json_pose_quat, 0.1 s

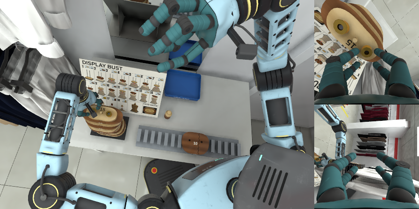R 366 141 767, -12 96 -25, -2 25 97, 44, tips 19 -30 131, 19 30 131, -19 30 131, -19 -30 131. L 504 343 273, 0 0 -100, -29 96 0, 32, tips 18 24 131, 19 -24 131, -19 -23 131, -19 23 131. Base. Camera 203 226 1006, 28 -20 -94, -35 -93 9
{"right": {"position": [0.366, 0.141, 0.767], "rotation": [0.041, 0.041, -0.791, -0.609], "gripper": 0.044, "thumb": [0.019, -0.030, 0.131], "index": [0.019, 0.030, 0.131], "middle": [-0.019, 0.030, 0.131], "ring": [-0.019, -0.030, 0.131]}, "left": {"position": [0.504, 0.343, 0.273], "rotation": [0.001, -0.144, 0.990, -0.001], "gripper": 0.032, "thumb": [0.018, 0.024, 0.131], "index": [0.019, -0.024, 0.131], "middle": [-0.019, -0.023, 0.131], "ring": [-0.019, 0.023, 0.131]}, "base": [0.000, 0.000, 0.000]}

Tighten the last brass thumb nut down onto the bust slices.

{"right": {"position": [0.365, 0.142, 0.767], "gripper": 0.045}, "left": {"position": [0.497, 0.353, 0.273], "rotation": [0.001, -0.447, 0.895, -0.001], "middle": [-0.019, -0.024, 0.131]}}
